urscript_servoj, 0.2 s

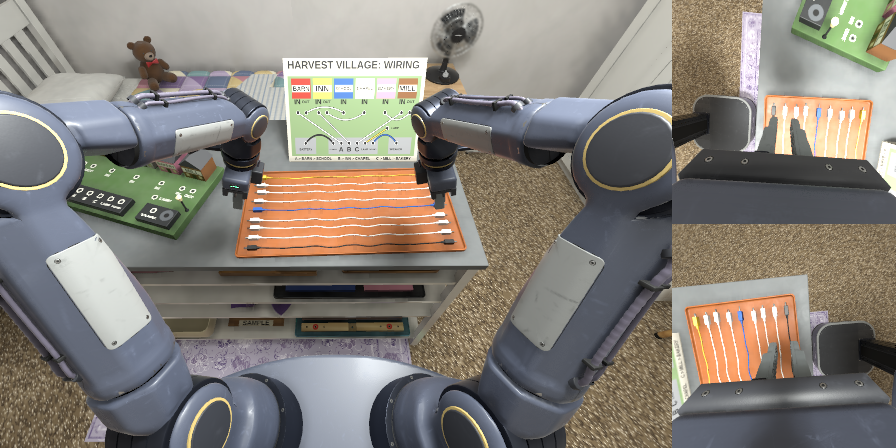R joints -17 30 -8 92 -34 68 -65, 480 -230 175, 0 -27 -96, -100 0 0, 18. L joints -8 30 6 92 -40 72 -59, 478 217 177, 0 27 -96, 100 0 0, 18. Torso joints 538. Base. Head 0 54. Camera 36 0 696, 58 0 -81, 0 -100 0
servoj([-0.2886, 0.5264, -0.1457, 1.6137, -0.5856, 1.1866, -1.1419]) # right
rq_move(212) # right
servoj([-0.1397, 0.5313, 0.1034, 1.6136, -0.6932, 1.2566, -1.0251]) # left
rq_move(214) # left
set_torso([0.538])
set_base([0.000, 0.000, 0.0000])
set_head([0.0003, 0.9506])

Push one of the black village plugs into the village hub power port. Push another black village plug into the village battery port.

servoj([-0.3523, 0.5987, -0.2070, 1.6694, -0.7351, 1.1604, -1.0115]) # right
servoj([-0.2314, 0.6192, 0.0484, 1.6553, -0.8236, 1.2789, -0.8664]) # left
